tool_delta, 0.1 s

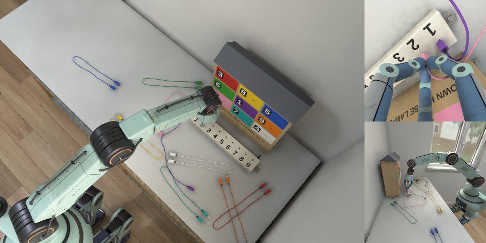R 115 1219 517, 8 98 16, 39 -18 90, 3, tips 0 -8 147, 9 5 147, -9 5 148. Base. Camera 1284, 1 92 38, 100 -1 0

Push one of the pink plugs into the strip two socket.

R500498504500500500497t500505500i499500500m499500499
